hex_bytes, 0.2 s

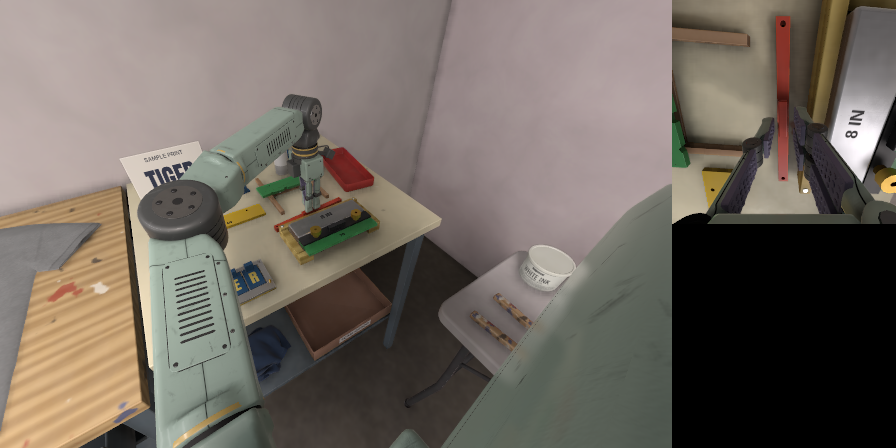R -76 463 624, 0 100 0, 60 0 -80, 22. Camera 516, 0 66 75, 100 0 0

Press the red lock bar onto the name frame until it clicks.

7FE80188B800800800D0C
